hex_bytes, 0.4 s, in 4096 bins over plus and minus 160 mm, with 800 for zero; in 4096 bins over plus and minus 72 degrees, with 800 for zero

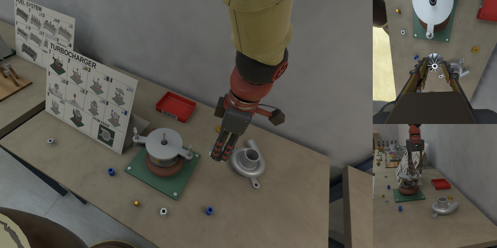R 139 447 286, 0 100 0, 30 0 95, 40. Base. Camera 672, 7 78 63, 100 -9 0

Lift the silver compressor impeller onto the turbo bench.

72F7F5C9F800800800C32800800800
